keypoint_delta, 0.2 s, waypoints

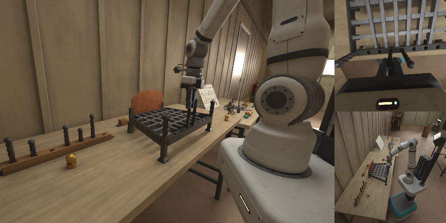R 107 141 649, -1 100 -1, 60 1 80, 18. Base. Camera 329, 2 26 97, 100 -7 0

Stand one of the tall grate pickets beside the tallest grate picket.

R499510501512500512491500483
